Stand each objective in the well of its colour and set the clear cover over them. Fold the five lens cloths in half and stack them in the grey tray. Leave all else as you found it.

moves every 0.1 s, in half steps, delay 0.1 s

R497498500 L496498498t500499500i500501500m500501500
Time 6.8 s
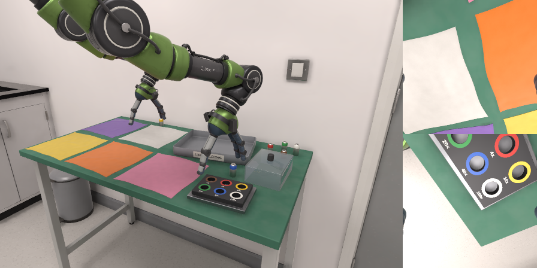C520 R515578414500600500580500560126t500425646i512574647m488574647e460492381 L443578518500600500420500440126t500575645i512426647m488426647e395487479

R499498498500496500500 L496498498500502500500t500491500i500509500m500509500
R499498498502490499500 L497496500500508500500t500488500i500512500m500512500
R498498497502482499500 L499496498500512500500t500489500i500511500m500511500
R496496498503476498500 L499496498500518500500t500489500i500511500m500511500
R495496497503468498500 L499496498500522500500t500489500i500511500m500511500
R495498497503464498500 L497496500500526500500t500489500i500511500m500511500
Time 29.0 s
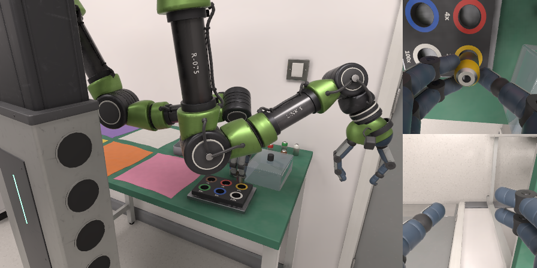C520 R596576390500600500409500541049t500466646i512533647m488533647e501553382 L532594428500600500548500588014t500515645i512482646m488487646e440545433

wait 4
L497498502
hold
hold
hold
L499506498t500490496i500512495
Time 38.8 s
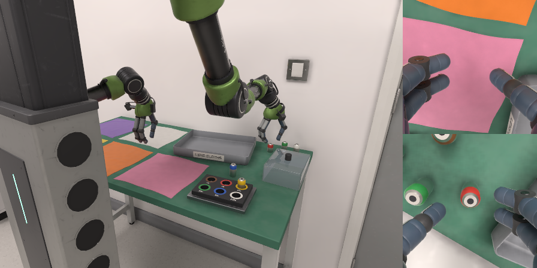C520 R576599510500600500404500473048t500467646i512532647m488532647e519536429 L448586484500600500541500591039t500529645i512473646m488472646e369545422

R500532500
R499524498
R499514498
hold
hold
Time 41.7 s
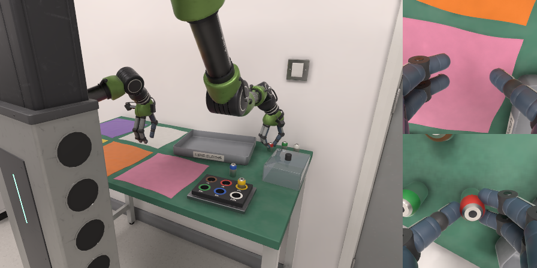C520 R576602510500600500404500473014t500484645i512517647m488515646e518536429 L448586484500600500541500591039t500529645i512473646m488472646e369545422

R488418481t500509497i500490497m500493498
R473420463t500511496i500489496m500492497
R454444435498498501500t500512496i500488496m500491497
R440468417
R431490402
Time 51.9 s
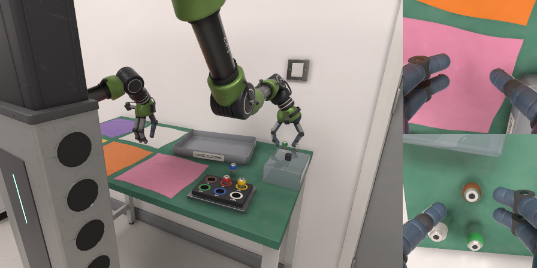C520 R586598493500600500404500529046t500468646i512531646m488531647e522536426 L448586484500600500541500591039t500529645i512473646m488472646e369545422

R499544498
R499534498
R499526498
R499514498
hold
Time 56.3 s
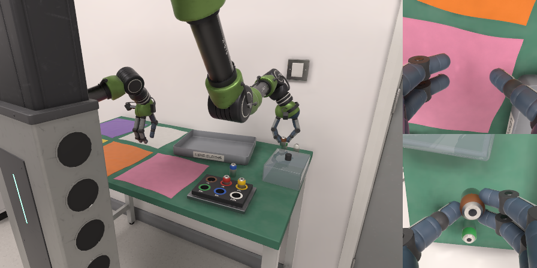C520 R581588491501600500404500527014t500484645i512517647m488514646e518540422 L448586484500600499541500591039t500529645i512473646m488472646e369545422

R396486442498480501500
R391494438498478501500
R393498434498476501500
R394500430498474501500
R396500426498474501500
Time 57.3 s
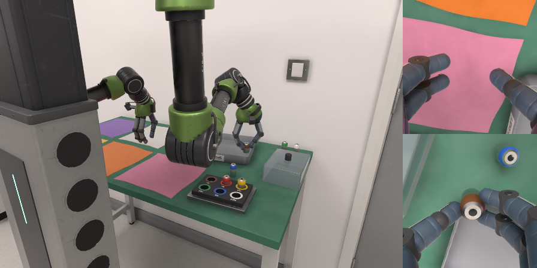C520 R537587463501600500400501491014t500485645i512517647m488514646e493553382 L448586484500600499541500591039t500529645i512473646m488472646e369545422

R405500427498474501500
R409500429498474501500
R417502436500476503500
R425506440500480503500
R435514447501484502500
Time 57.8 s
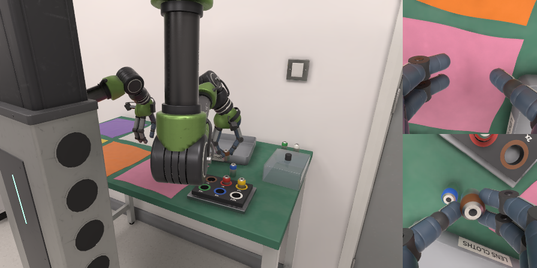C520 R519587449500600500404500473014t500485645i512517647m488514646e491551361 L448586484500600500541500591039t500529645i512473646m488472646e369545422

R446522451500488500500
R459530458500492500500
R473534465
R481532472
R487528480500498503500
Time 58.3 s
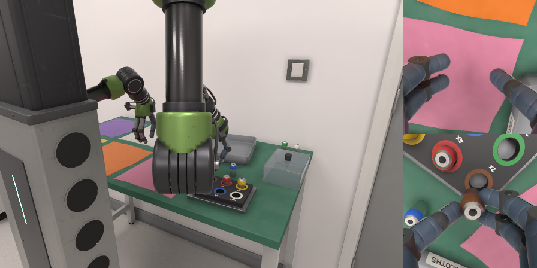C520 R510593440501600500406501467014t500485645i512517647m488514646e493548349 L448586484500600500541500591039t500529645i512473646m488472646e369545422

R492518486
hold
Rt500511496i500487495m500492497
hold
hold
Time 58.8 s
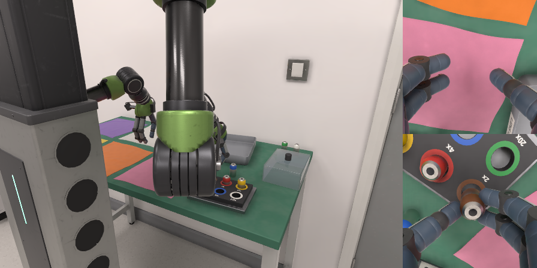C520 R509596439500600500406500466014t500485645i512517647m488514646e493547347 L448586484500600500541500591039t500529645i512473646m488472646e369545422

hold
R500500500
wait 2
R498506501
R498512501
R498516501
R500516500
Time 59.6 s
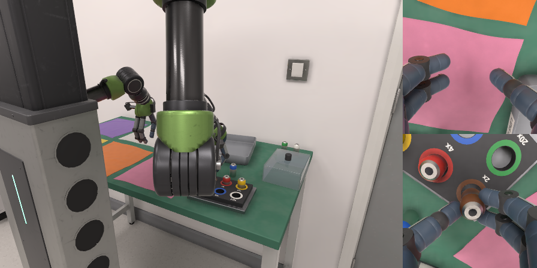C520 R509597439500600500406500466014t500485645i512517647m488514646e494547347 L448586484500600500541500591039t500529645i512473646m488472646e369545422

R500514500
R500510500
R500510500
R500510500
R499512498
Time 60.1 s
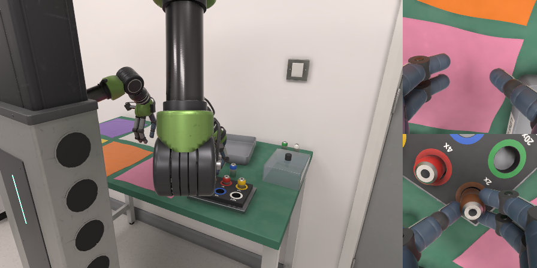C520 R509600439500600500406500466014t500485645i512517647m488514646e493547347 L448586484500600500541500591039t500529645i512473646m488472646e369545422

R499512498
R499512498
R500512500
hold
hold
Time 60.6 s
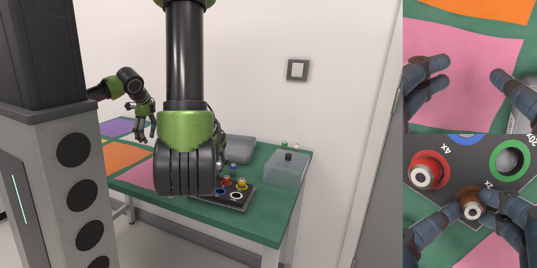C520 R509603439500600500406500466014t500485645i512517647m488514646e494547347 L448586484500600500541500591039t500529645i512473646m488472646e369545422

hold
Rt500508497i500490496m500494498
Rt500503499i500496499m500498499
Rt500499500i500501500m500501500
Rt500498500i500502500m500502500
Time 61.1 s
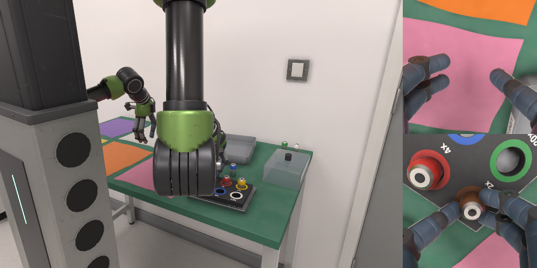C520 R509603439500600500406500466016t500483645i512518647m488515646e493547347 L448586484500600500541500591039t500529645i512473646m488472646e369545422

Rt500497500i500503500m500503500
Rt500496500i500504500m500504500
Rt500491500i500509500m500511500
Rt500492500i500506500
hold
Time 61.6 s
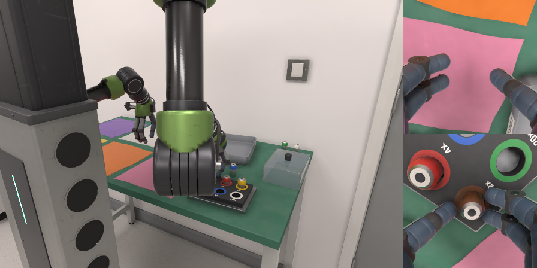C520 R509603439500600500406500466033t500474645i512526647m488524646e493547347 L448586484500600500541500591039t500529645i512473646m488472646e369545422

hold
Rt500499500
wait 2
R499484498
R499466498
R500444500
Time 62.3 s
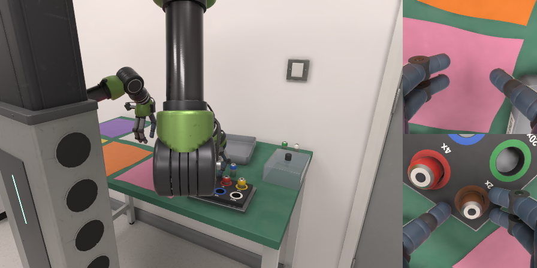C520 R509601439500600500406500466037t500472645i512527647m488527646e494547347 L448586484500600500541500591039t500529645i512473646m488472646e369545422

R505430503
R525430519500502500500
R550440535t500496500i500504500m500504500
R574460552
R591478564499502498500
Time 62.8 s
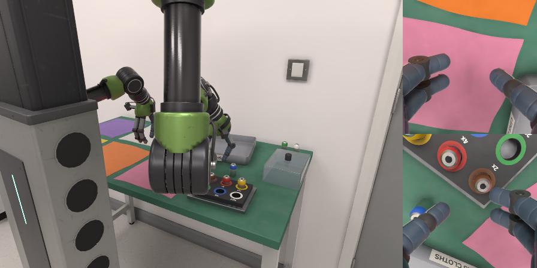C520 R516588444499600500406499467043t500469645i512529647m488530646e490549354 L448586484500600500541500591039t500529645i512472646m488472646e369545422

R598490570
R601496573
R602496572502502499500
R601496571502502499500
R601496571
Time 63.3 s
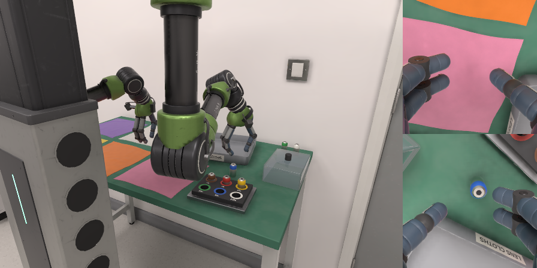C520 R537587459499600500405499468045t500468645i512530647m488531646e491553375 L448586484500600500541500591039t500529645i512473646m488472646e369545422

R601496571500502497500
R601496571
R601496571502502499500
R601494571502502499500
R600494572502502499500
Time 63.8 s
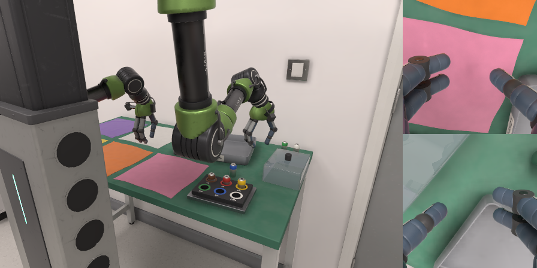C520 R558586474499600499405499470045t500468645i512530647m488531646e501552396 L448586484500600500541500591039t500529645i512473646m488472646e369545422

R600496569
R600500566502502499500
R599502562502502499500
R596506557502504499500
R589508552
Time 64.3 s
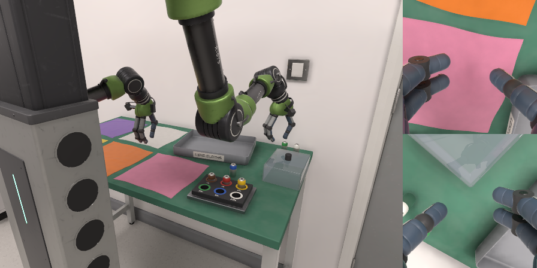C520 R579587488499600500404499471045t500468645i512530647m488531646e515545413 L448586484500600500541500591039t500529645i512473646m488472646e369545422

R583510544
R574510539
R566510532
R556508530502502499500
R550506525
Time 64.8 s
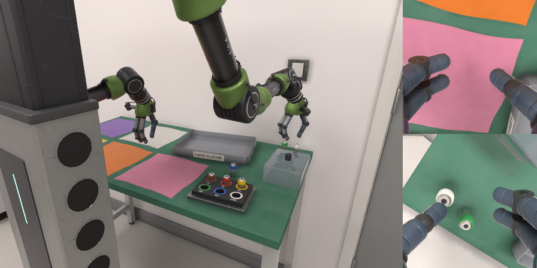C520 R595589497499600500404499472045t500468645i512530647m488531646e526536424 L448586484500600500541500591039t500529645i512473646m488472646e369545422

R542504521
R532504515
hold
R508500504
hold
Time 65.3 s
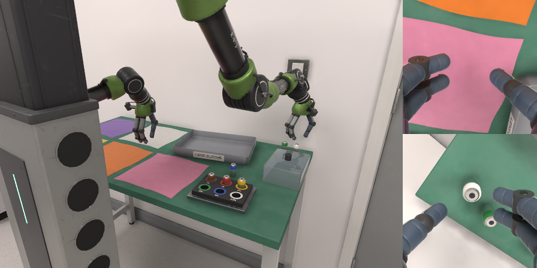C520 R601590500499600500404500473045t500468645i512530647m488531646e531531428 L448586484500600500541500591039t500529645i512473646m488472646e369545422

hold
hold
R497512500
R494528502
R492542503
R492546503
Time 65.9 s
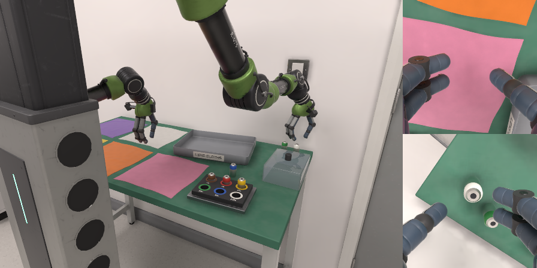C520 R601593501500600500404500473045t500468645i512530647m488531646e531531428 L448586484500600500541500591039t500529645i512473646m488472646e369545422

R496544501
R497538500
R499532498
R499524498
R499514498
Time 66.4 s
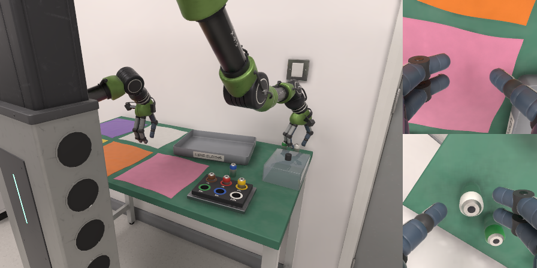C520 R601602501500600500404500473045t500468645i512530647m488531646e531530430 L448586484500600500541500591039t500529645i512473646m488472646e369545422

hold
hold
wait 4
R498498497
hold
hold
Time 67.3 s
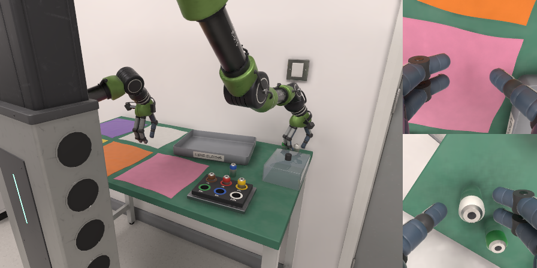C520 R601603501500600500404500473045t500468645i512530647m488531646e531530429 L448586484500600500541500591039t500529645i512473646m488472646e369545422

hold
Rt500504500i500495499m500496500
Rt500505500
Rt500505500i500495500m500496500
Rt500505500i500496500m500496500
Rt500505500i500496500m500496500
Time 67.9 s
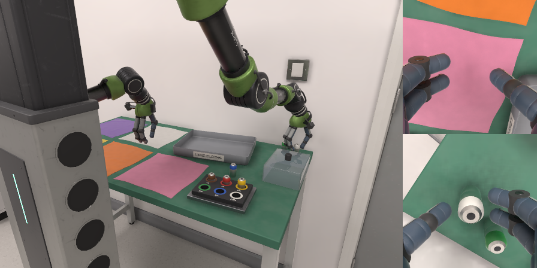C520 R601603501500600500404500473034t500474645i512525646m488526646e531530429 L448586484500600500541500591039t500529645i512473646m488472646e369545422

Rt500505500i500495500m500496500
Rt500505500i500496500m500496500
Rt500505500i500496500m500496500
Rt500505500i500496500m500496500
Rt500505500i500496500m500496500
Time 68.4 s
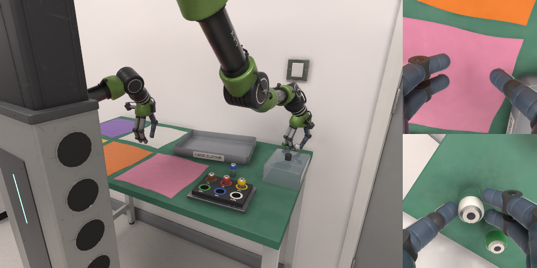C520 R601603501500600500404500473021t500482645i512519646m488520646e531530429 L448586484500600500541500591039t500529645i512473646m488472646e369545422

Rt500505500i500496500m500496500
Rt500499500i500501500m500496500
Rm500496501
Rt500502499i500499499m500501500
Rt500509498i500495499m500498499
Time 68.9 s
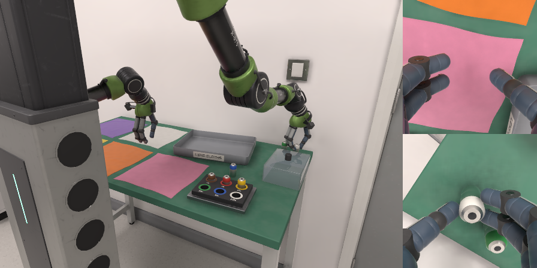C520 R601603501500600500404500473018t500482646i512519646m488516647e531530429 L448586484500600500541500591039t500529645i512473646m488472646e369545422

Rt500512496i500492498m500495498
Rt500509497
Rt500508497i500491498m500493498
Ri500491497
hold
hold
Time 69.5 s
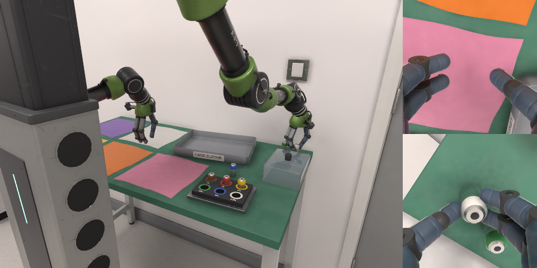C520 R601603501500600500404500473015t500485645i512518647m488516647e531530429 L448586484500600500541500591039t500529645i512473646m488472646e369545422

R499482498
R499464498
R499440498
R495426497
R483416488t500510496i500491497m500493497
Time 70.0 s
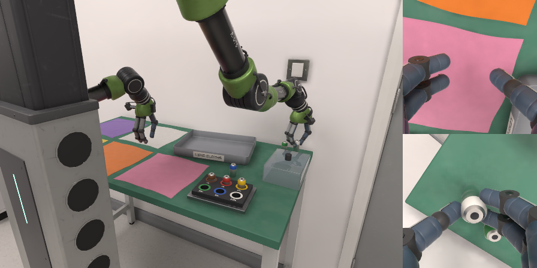C520 R601596501500600500404500473015t500485645i512518647m488516647e530531428 L448586484500600500541500591039t500529645i512473646m488472646e369545422

R465418474t500511496i500490497m500492497
R438440457500498500500t500512495i500489496m500491496
R416466441
R401488432498496501500
R398496428
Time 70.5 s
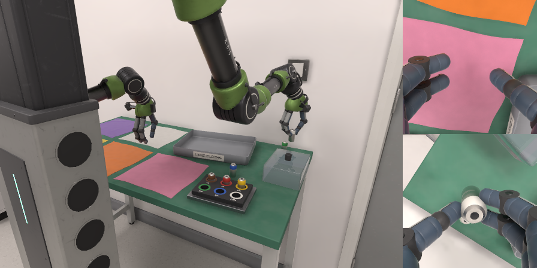C520 R588585493500600501404500472014t500485645i512518646m488516646e520541418 L448586484500600499541500591039t500529645i512473646m488472646e369545422

R400500424498496501500
R403500418
R408500415
R411500409500498500500
R418500405
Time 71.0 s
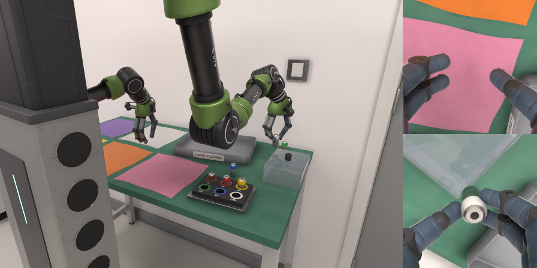C520 R568584476500600501405501470014t500485645i512518646m488516646e506550400 L448586484500600499541500591039t500529645i512473646m488472646e369545422

R422500401498498501500
R425500398498498501500
R430500397
R430500395498498501500
R431498396
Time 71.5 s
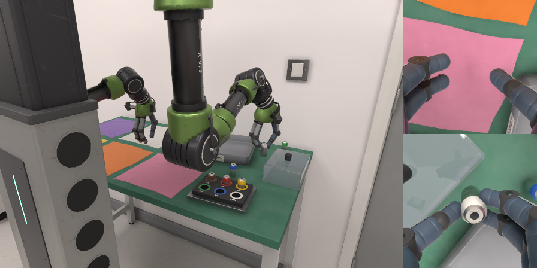C520 R553585455500600500405500469014t500485645i512518646m488516646e492553379 L448586484500600499541500591039t500529645i512473646m488472646e369545422

R430498395
R431500396500498500500
R434500399
R439500406
R442500413
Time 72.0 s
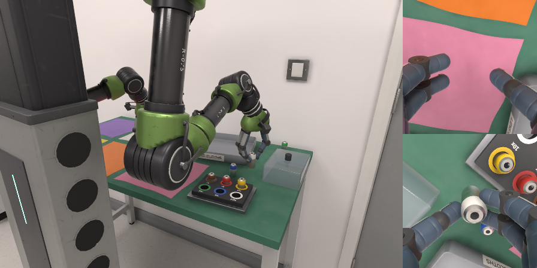C520 R539585434500600501405501467014t500485645i512518646m488516646e478549356 L448586484500600500541500591039t500529645i512473646m488472646e370545422

R448504421498498501500
R453512430
R460522440t500511496i500488495
R469530451
R478534462
